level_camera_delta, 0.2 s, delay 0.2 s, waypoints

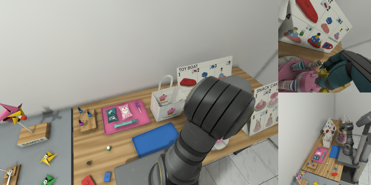R 400 554 376, 14 98 -16, 46 7 88, 17, tips 13 25 105, 18 55 105, 3 54 105. Base. Camera 772, 0 75 66, 100 0 0

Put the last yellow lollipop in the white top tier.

R499499500501500500507t500496500i500503500m500503500 B501501500
